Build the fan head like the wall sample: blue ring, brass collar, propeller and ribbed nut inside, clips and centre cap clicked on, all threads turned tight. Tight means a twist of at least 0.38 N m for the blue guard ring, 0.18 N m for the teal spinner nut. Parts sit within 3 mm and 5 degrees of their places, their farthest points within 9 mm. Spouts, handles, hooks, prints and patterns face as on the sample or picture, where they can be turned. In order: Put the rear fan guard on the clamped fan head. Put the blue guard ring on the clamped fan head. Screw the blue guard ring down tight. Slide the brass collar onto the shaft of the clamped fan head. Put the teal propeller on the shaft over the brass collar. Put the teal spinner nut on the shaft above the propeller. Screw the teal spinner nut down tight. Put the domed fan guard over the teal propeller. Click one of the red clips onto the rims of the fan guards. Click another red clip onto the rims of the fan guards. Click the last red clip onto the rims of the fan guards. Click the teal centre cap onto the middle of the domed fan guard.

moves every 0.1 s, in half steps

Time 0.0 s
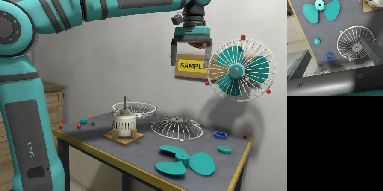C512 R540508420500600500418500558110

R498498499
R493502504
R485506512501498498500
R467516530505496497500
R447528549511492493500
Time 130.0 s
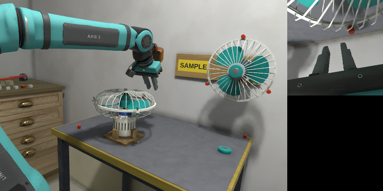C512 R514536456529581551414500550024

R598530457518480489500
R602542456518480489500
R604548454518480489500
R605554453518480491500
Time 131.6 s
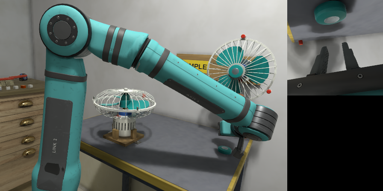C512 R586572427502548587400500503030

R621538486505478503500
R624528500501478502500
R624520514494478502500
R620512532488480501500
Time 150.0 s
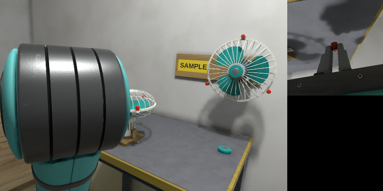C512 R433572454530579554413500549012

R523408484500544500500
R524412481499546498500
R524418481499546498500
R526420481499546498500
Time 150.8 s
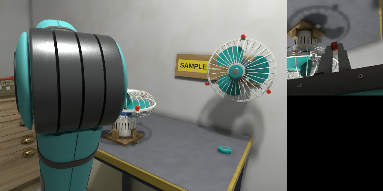C512 R442545448552579532448500585012

R532438473499546498500
R533446470498546499500
R533456468498546499500
R533468470499544498500
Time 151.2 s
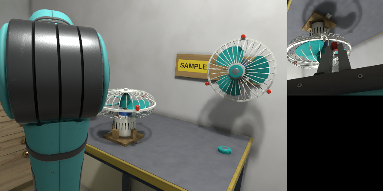C512 R447536444558579519469500595012

R528494474499540498500
R523518477499536498500
R515534486500524500500
R506536492
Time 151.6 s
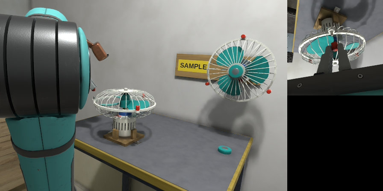C512 R453537439561579504493500600012

R501524498500504500500
hold
hold
hold
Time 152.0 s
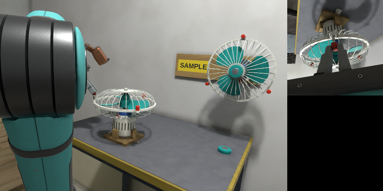C512 R453540439561579503495500600012

R498500501501500502500
R500502500
R500508500
R499512498
R498514499
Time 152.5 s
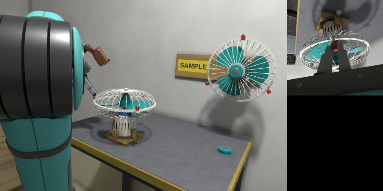C512 R453541439561579503495500600012

R498514499
R498510501
hold
hold
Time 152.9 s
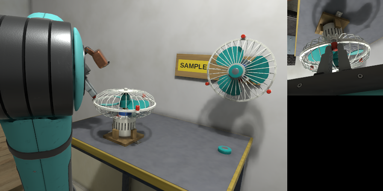C512 R453543439561579503495500600012

hold
R500506500
R500512500
R502520499
R504522499
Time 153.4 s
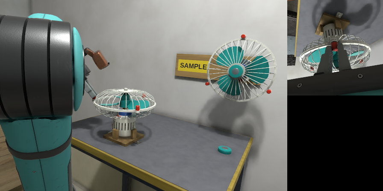C512 R453544439561579503495500600012

R506528500
R506532500499500502500
R508532500
hold
hold
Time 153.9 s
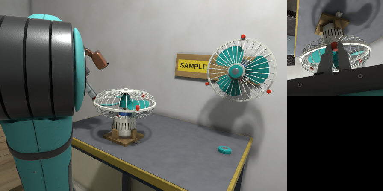C512 R453544439562579504495499600012

R506524500
R502514501
R500506500
R498498501
hold
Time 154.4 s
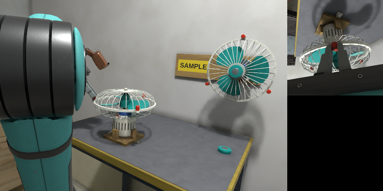C512 R453544439561579503495500600012

R498496501
hold
hold
R498496499500500500512
hold
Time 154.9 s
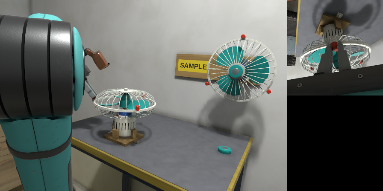C512 R453544439560580503495500600012

hold
R498498501
R494494500
R487484499
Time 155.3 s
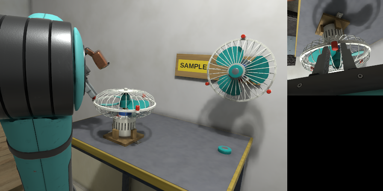C512 R453543439560580503495500600024

R484464496500498500500
R492440492
R519430485500496500500
R559434480502494499500
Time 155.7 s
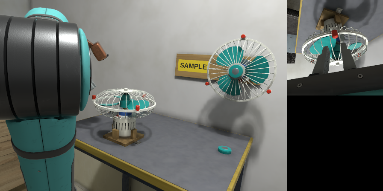C512 R453534438560580504494500600024

R589448476501494498500
R599462476501494498500
R597472476501494498500
R592480480
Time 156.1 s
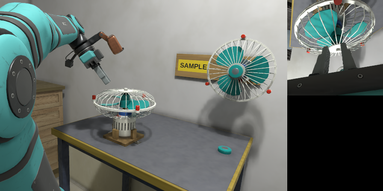C512 R469528434560580506490499600024

R588486481501496498500
R586488481501496498500
R584492482501494496504
R582496482
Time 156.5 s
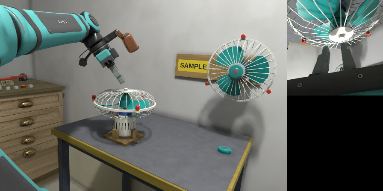C512 R484526431560580508487499599024

R580500483499496498500
R581504485499496498540
R583508484499496498500
R584512482501496498500
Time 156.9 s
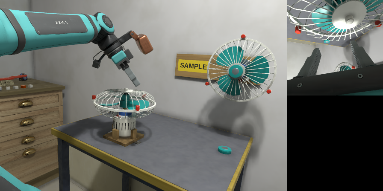C512 R497527428560580510485499599064

R584516482501496498500
R586522481500494500500
R590528480500494500500
R594534479500494500500
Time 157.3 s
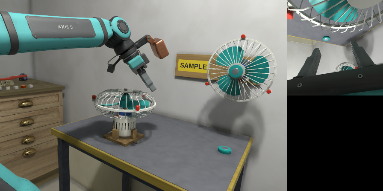C512 R510530425559580511482499598064

R600542477499494498500
R608548477498492499500
R614556476498492499500
R619562474498492501500
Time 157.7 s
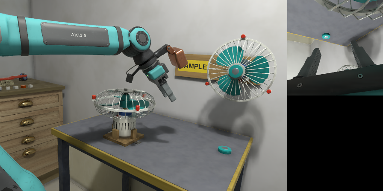C512 R529539422558580514477500597064

R621568474500492500500
R621572474499494498500
R620578476499494496500
R616584477499496496500
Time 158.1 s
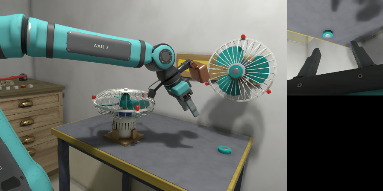C512 R549551418558580516473500596064

R613588482501496496500
R610590485502498493500
R603588489502498493500
R594586494
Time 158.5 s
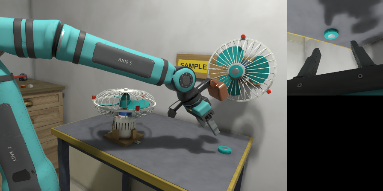C512 R567566416560578518472500596064

R576572496501500496500
R554554500501500496500
R531530500
R513514501
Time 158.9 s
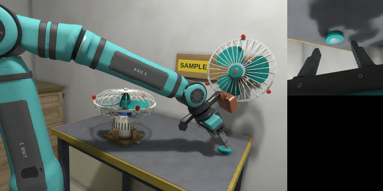C512 R576575416561577518472500596064

hold
hold
hold
R504506501
R511514503
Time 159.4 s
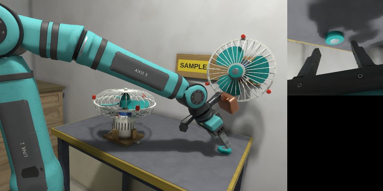C512 R577576416562577518472500596064

R522528506
R527534507
R527534507
R522528506
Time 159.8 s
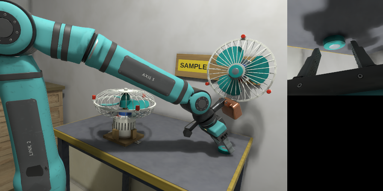C512 R582581418561577518472500596064

hold
R504506501
hold
R498498499500500500460
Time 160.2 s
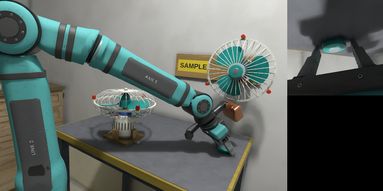C512 R583583418562577518472500596062

R498498501500500500460
R498498501500500500460
R498498501500500500490
R498494499500500500490
R495484497499500498490
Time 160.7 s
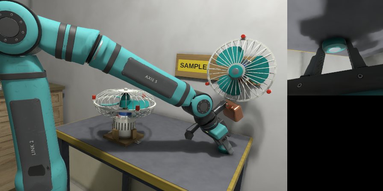C512 R583583418561577518472500596046

R491468496501498498500
R468446496503494495500
R443426497503488495500
R414412502503482495500
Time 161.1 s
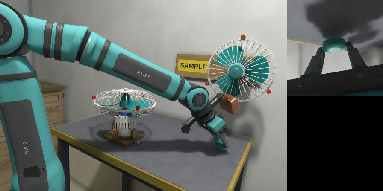C512 R577574418562575521468500595046

R397406509501478498500
R387408518501478498500
R384410523500478500500
R383412525500478500500
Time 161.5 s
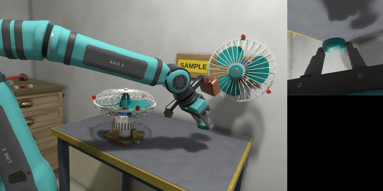C512 R559559421560574529456500590046

R383414527501476502500
R381414528501476502500
R381414528499476502500
R380414530499476502500
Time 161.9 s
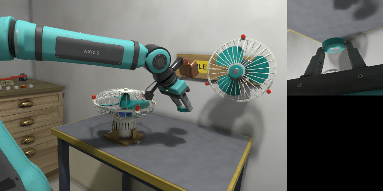C512 R539545425555575536445501583046

R380418530499476502500
R378420531501476502500
R377424529501476502500
R373430530501476504500
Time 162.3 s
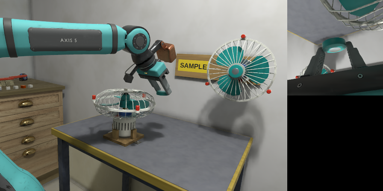C512 R519532430550575543434501575046

R372436532499476504500
R376446531499478502500
R382456530499478502500
R391476527501478502500
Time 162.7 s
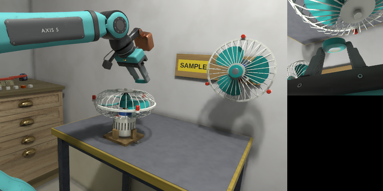C512 R498523435543576548425501566046

R397506525501478502500
R419528522501482502500
R450540513501488502500
R480534510
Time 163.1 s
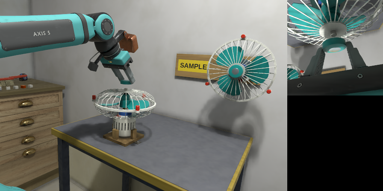C512 R485527437538576552419500559046

R495522505
hold
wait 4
R502500501
hold
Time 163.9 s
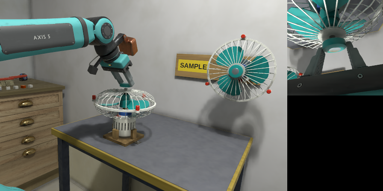C512 R485529438538576552419500558046

hold
R502500501
hold
hold
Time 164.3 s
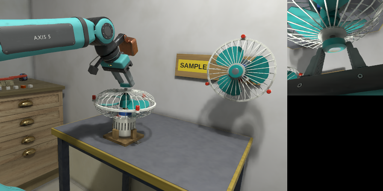C512 R485529438538576552419500558046

hold
R499502498
hold
R499508498499500502500
R500510500
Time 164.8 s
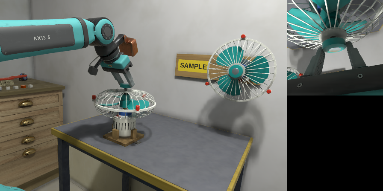C512 R485530437537577552419500558046

R500514500
R500514500500500500500
R500510500
hold
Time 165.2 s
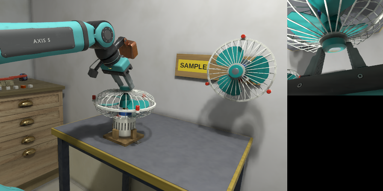C512 R485532437537577552419500558046

hold
hold
R502504501
R502510501
R503518503
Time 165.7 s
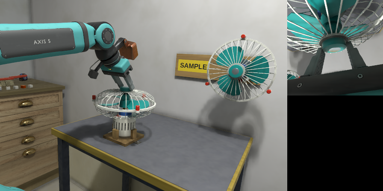C512 R485533437537577552419500558046

R503520505
R504526507
R506530507
hold
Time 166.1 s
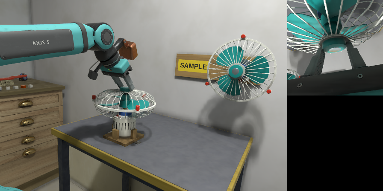C512 R485533437538576553419500558046

hold
hold
R503522505
R503514503
R502506501
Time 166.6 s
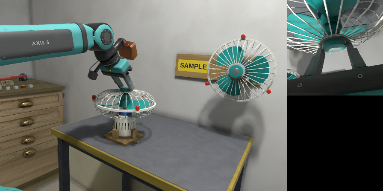C512 R485533437538576553419500558046

R500498500
hold
hold
hold
hold
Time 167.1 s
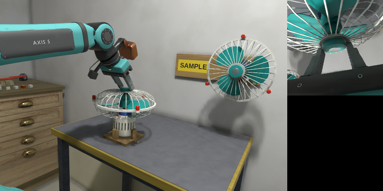C512 R485533437537577552419500558046

hold
R500498500500500500524
hold
hold
R500498500
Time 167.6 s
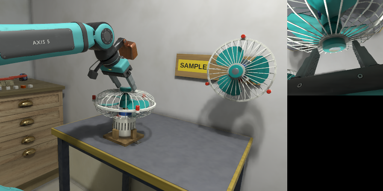C512 R485533437538576552419500558070

R499494498
R496488493
R490472486
R481452476
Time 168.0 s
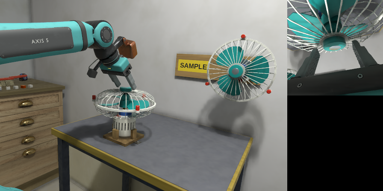C512 R485531436537577552419500558070

R478428471
R477408467
R477400469
R480404472
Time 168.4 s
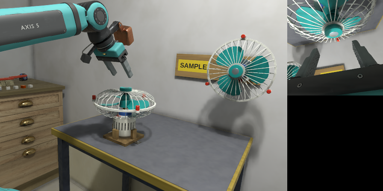C512 R481518431537577552419500558070

R484420477
R490442484
R494464491
R497484497
